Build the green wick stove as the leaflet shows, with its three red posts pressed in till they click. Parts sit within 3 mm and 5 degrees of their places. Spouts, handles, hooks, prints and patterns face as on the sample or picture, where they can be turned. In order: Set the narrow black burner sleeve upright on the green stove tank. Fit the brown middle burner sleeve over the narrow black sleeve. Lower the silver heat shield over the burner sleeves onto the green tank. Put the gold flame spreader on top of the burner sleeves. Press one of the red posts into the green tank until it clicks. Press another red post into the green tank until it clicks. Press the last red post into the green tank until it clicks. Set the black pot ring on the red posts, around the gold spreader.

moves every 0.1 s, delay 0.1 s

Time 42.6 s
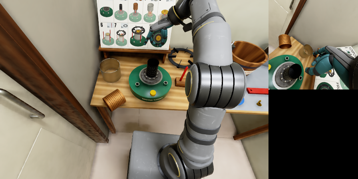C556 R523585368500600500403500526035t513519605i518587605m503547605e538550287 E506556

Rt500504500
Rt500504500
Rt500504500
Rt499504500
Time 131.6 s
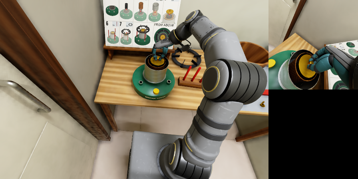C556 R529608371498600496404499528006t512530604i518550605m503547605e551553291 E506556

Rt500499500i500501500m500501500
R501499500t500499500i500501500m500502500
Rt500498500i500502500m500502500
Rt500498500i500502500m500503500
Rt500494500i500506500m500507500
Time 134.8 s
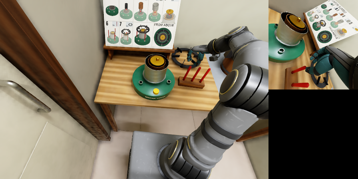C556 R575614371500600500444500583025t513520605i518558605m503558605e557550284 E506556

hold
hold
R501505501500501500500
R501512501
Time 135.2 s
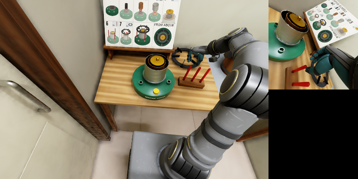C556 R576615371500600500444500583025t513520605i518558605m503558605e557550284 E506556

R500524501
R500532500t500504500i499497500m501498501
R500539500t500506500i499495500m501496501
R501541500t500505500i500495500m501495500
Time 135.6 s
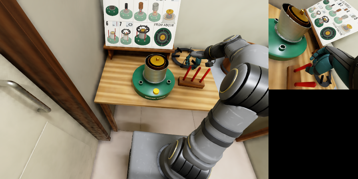C556 R576624371500600500445500584022t513522605i518557605m503557605e558551286 E506556

R500537500t500504499i500497499m500498499
R500531500t500509498i500495499m500497499
R500522500t500505500i500495500m500495500
R501517500i500497500m500496500
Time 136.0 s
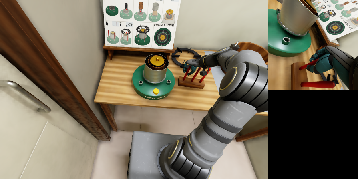C556 R576637371500600500445500584010t513529604i518552605m504553605e561554289 E506556

R500509500t500497501i500501501m500496501
Rt500497500m500495500
Ri500503500m500495500
Rm500494500
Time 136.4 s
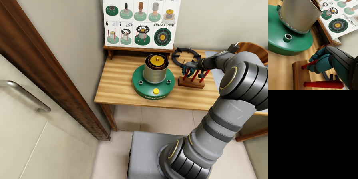C556 R576640371500600500445500584009t513527605i518552606m504548606e562555290 E506556

Rt500506499i500496499m500499499
Rt501512497i500493498m500499498
Rt501511497
Rt500508498i500496499
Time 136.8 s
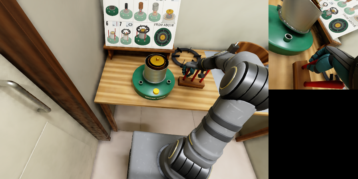C556 R576640371500600500445500584005t513529604i518548604m504547605e562555290 E506556

Rt500508497m500497498
Rt500510497i499496499m500496499
Rt500511496i499495498
hold
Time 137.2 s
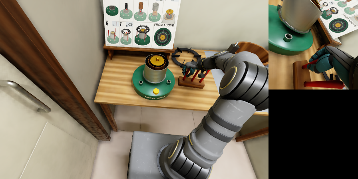C556 R576640371500600500445500584005t513530604i518548604m503546605e562555290 E506556

hold
hold
R500500501m501496498
hold
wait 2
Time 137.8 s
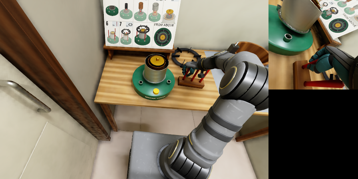C556 R576640372500600500445500584004t513530604i517548604m504546605e562555290 E506556

R500491500
R499482499
R496470497501499500500
R489464494501497500500
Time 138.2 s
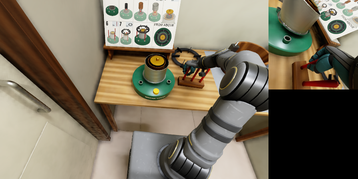C556 R575636371500600500445500584004t513530604i517548604m504546605e561554290 E506556

R475463487501494500500
R461466481500492500500m500496498
R452468476499490500500t501513496i500493498m500495498
R448469475499490500500t501514495i500492497m500495497
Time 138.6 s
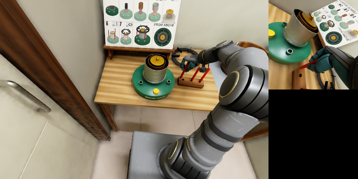C556 R566624366500600501439499579004t513530604i517548604m504546605e555549282 E506556

R448469474500489500500t501515495m500494497
R448470474500489501500i499491497
R448469474499489501500
R447470475499489501500
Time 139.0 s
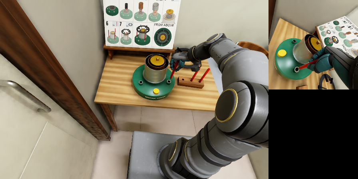C556 R547613357500600501429499571003t513531604i518547605m503546605e546545270 E506556

R445475478499488500500
R443483484500487500500
R444500496500487500500
R447518508500487501500
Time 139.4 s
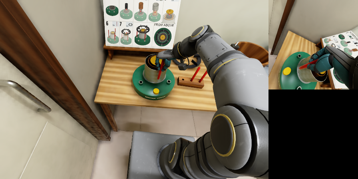C556 R527605350501600501420500559004t513530604i517547605m503546605e540544261 E506556

R454532518499488501500t500510497i500494498m500496499
R463536522500490501500t500512496i500493497m500496498
R473530520500492500500t501513495i500492497m500495498
R483522514501495500500t501515494i499491496
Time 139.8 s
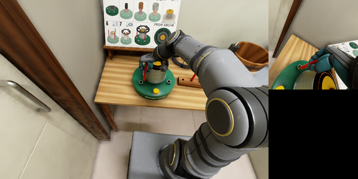C556 R511615355500600500412500548004t513530604i518547605m503546605e542545269 E506556

R491512508m501495497
R497505504t501512496i499493498
Rt500509497i500495498m501496498
hold
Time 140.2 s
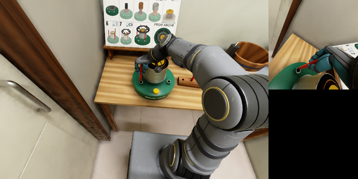C556 R508619358500600501411500545003t513531604i517548605m503546605e543546276 E506556

hold
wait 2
R501501500499503500500
R503504501498508499500
R503508501497510499500
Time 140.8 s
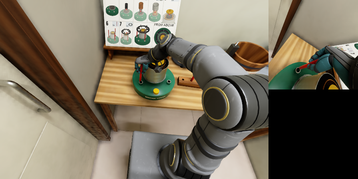C556 R508620358500600501411500545004t513530604i518547605m503546605e543546276 E506556

R503511501
R502514500
R501515500500501500500
R501515500
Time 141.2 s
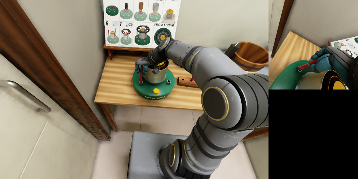C556 R509623358501600498415502553004t513530604i518547605m503546605e543546276 E506556

R500514499
R500512499
R501510499
R501512499t501512496i499494498
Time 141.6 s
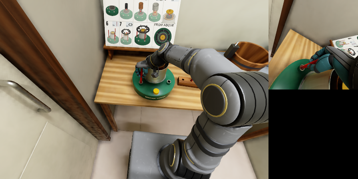C556 R509627358501600499416502554004t513530604i518547604m503546605e543546278 E506556

R501512499t502514495
R500513499t502516494i499493497m501495498
R501513499
R501514499
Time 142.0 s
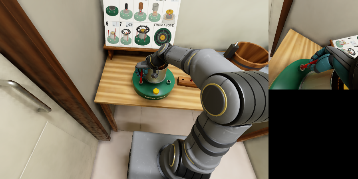C556 R509628359501600499416502554003t513530604i518547604m503546605e543547279 E506556

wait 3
R501511499t501508498i500496499m500498499
R501507499t499500500i500499500m500499500
R501503499499500500500t500499500i500501500m500501500
R501498499500500501500t500498500i500502500m500502500
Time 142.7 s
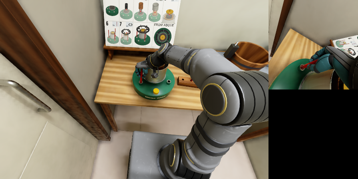C556 R509628359502600499416502554005t513529604i518547604m503546605e544547279 E506556

R501489499t500498500i500502500m500503500
R501478500t500497500i500503500m500503500
R501463500t500493500i500509501m500510500
R501453501i500509501m500511500
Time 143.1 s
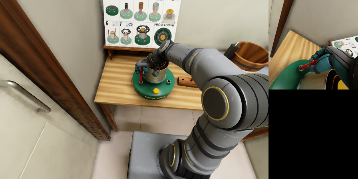C556 R509623358501600499416501554011t513527604i518550604m503550605e543546276 E506556

R501447500500501500500m500508500
R503447501500503500500i500502500m500503500
R512453501500509500500m500499500
R524463503500515500500t500499500
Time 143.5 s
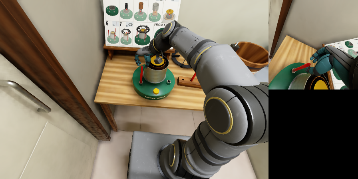C556 R509605358501600499417501556025t513521604i518558605m503559605e542545271 E506556

R540476504500520500500
R553488506500522500500
R561496506500523500500
R564499507500523500500
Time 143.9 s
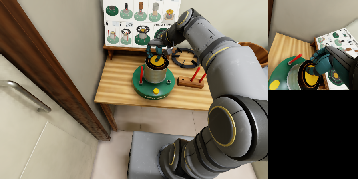C556 R524597360501600499432501574024t513521604i518558605m503558605e541544265 E506556

R565500506500522500500
R565500507500522500500
R565501507500522500500
R565501507500522500500
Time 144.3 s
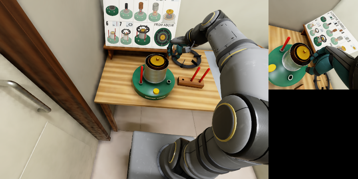C556 R543597362500600499452501588024t513521604i518558605m503558605e543544264 E506556

R565501506500522500500
R564501506500522499500
R562505506500523499500
R560511506500523500500
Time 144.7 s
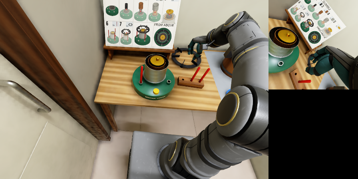C556 R569597364500600499481501598024t513521604i518558605m503558605e546544268 E506556

R557520506500523500500
R553528506500522500500
R548534505500521499500
R542536504501519499500
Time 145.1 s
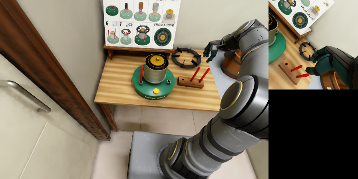C556 R587603366499600499506501600025t513521604i518558605m503558605e550546273 E506556

R532530503501515499500
R522522502500511499500
R512511501
R505505501500503500500
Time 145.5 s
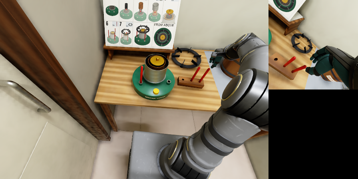C556 R600615367500600499527501596025t513521604i518558605m503558605e554548278 E506556

hold
hold
hold
R498505500
R497512500500500499500
